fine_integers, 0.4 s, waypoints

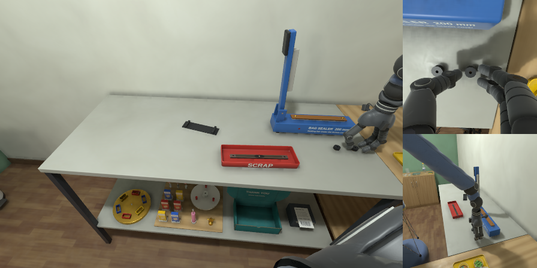R 374 -880 32, 0 0 -100, -51 -86 0, 32, tips 0 -27 176, 15 26 178, -15 27 178. Camera 129 -45 590, 69 -32 -65, -42 -91 -1
37351,-87999,3188,-30258,8346,-17,3156,0,-2749,17635,1517,2625,17787,-1517,2691,17768

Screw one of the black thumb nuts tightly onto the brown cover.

37322,-88006,2437,-30269,8351,-26,1832,0,-1975,17624,1517,1896,17784,-1517,2004,17764
